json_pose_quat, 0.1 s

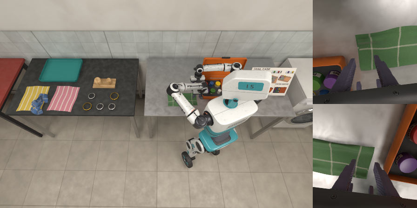R 459 -19 99, -19 7 -98, -35 -94 0, 47. L 380 10 100, 19 -7 -98, 35 94 0, 48. Base. Camera -272 708 1530, 45 -19 -87, -40 -92 -1
{"right": {"position": [0.459, -0.019, 0.099], "rotation": [0.019, -0.979, 0.175, 0.102], "gripper": 0.047}, "left": {"position": [0.380, 0.010, 0.100], "rotation": [0.101, 0.177, 0.979, -0.017], "gripper": 0.048}, "base": [0.000, 0.000, 0.000]}

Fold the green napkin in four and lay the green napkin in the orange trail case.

{"right": {"position": [0.459, -0.020, 0.100]}, "left": {"position": [0.380, 0.010, 0.099], "rotation": [0.102, 0.175, 0.979, -0.019]}}
